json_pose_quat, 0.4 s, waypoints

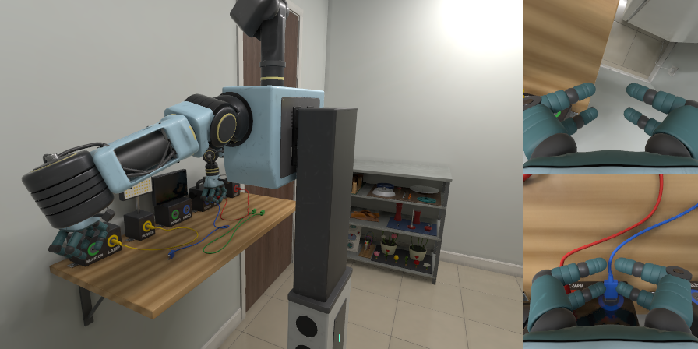R 489 -295 36, -7 0 -100, -3 100 0, 8, tips 19 -12 109, 19 12 109, -19 14 110, -19 -14 110. L 381 348 102, -1 0 -100, -36 93 0, 34, tips 19 25 109, 19 -25 110, -19 -25 110, -19 25 110. Base. Camera -348 733 472, 49 -84 -22, -86 -51 0
{"right": {"position": [0.489, -0.295, 0.036], "rotation": [0.037, 0.017, -0.999, 0.001], "gripper": 0.008, "thumb": [0.019, -0.012, 0.109], "index": [0.019, 0.012, 0.109], "middle": [-0.019, 0.014, 0.110], "ring": [-0.019, -0.014, 0.110]}, "left": {"position": [0.381, 0.348, 0.102], "rotation": [0.002, 0.181, -0.984, -0.002], "gripper": 0.034, "thumb": [0.019, 0.025, 0.109], "index": [0.019, -0.025, 0.110], "middle": [-0.019, -0.025, 0.110], "ring": [-0.019, 0.025, 0.110]}, "base": [0.000, 0.000, 0.000]}

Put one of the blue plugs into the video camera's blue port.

{"right": {"position": [0.497, -0.295, 0.035], "rotation": [0.039, 0.017, -0.999, 0.001], "thumb": [0.019, -0.013, 0.109], "middle": [-0.019, -0.010, 0.086], "ring": [-0.019, 0.009, 0.086]}, "left": {"position": [0.382, 0.347, 0.102], "rotation": [0.003, 0.181, -0.984, -0.002], "thumb": [0.019, 0.026, 0.110]}}
